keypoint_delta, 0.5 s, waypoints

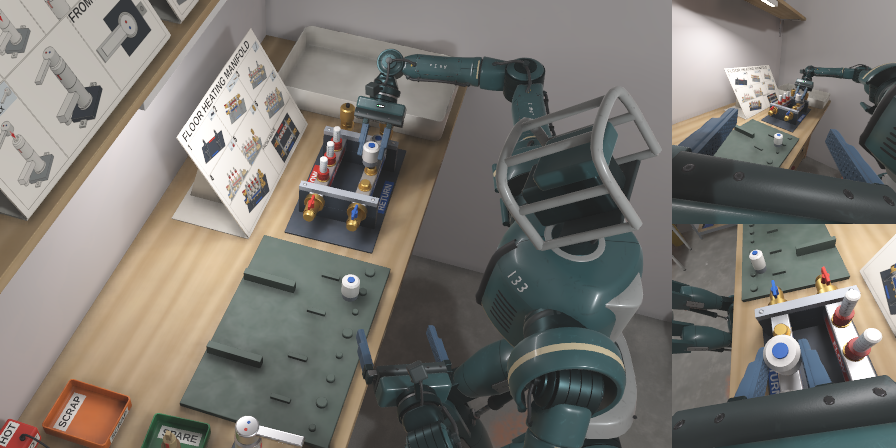R 136 1305 1417, -20 68 -70, -96 0 27, 37. L 147 1129 786, -19 7 98, 98 12 18, 110. Base. Camera 2241, 3 74 67, 100 -4 0

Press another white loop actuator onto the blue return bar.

R503515496492503504511503498 L500500500 B500500500
